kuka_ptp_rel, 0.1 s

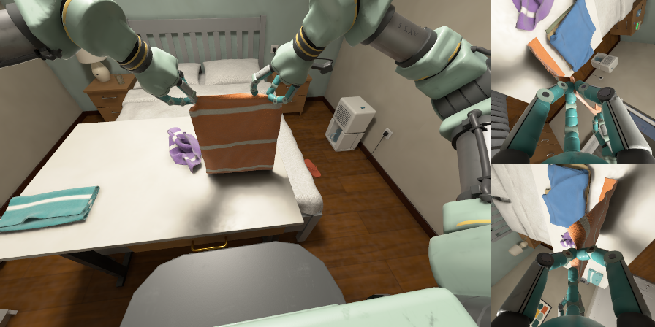R joints 100 41 -72 106 -127 101 60, 568 -145 1190, 48 28 -83, -82 49 -31, 20, tips 0 0 145, 7 10 141, -36 20 146. L joints 112 37 -91 105 -111 76 45, 569 72 1191, 47 -39 -79, 86 0 51, 0, tips 0 10 148, 5 -2 147, -3 -7 146. Torso joints 400. Base. Head -8 48. Camera 105 -11 1433, 66 -9 -75, -14 -99 0

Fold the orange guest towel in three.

R: PTP_REL {A1 -0.45, A2 0.61, A3 0.23, A4 1.79, A5 0.30, A6 0.50, A7 1.26}
R: GRIP(36.8)
L: PTP_REL {A1 -0.23, A2 0.39, A3 0.07, A4 1.57, A5 0.17, A6 0.43, A7 1.10}
L: GRIP(42.7)
